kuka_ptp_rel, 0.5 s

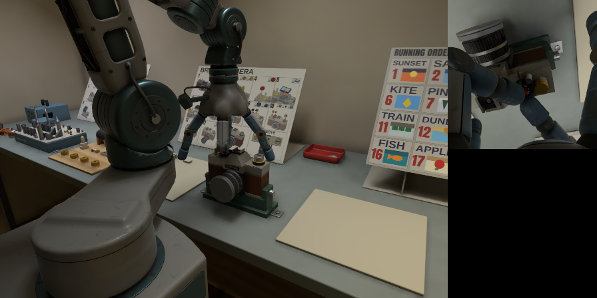R joints -30 43 -22 145 0 57 -44, 393 40 113, 0 0 -100, 85 52 0, 1, tips 0 -10 128, 98 0 155, 0 10 128, -98 0 156. Torso joints 532. Base. Camera -90 -313 350, 75 56 -35, 59 -81 -3

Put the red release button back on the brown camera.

PTP_REL {A1 0.01, A2 -0.02, A3 0.00, A4 -0.06, A5 0.00, A6 0.06, A7 0.01}
GRIP(16.4)
SET_thumb({thumb_x 0.0, thumb_y -7.5, thumb_z 0.7})
SET_index({index_x 16.1, index_y 0.0, index_z -9.4})
SET_middle({middle_x 0.0, middle_y 8.3, middle_z 0.7})
SET_ring({ring_x -16.2, ring_y 0.0, ring_z -9.0})
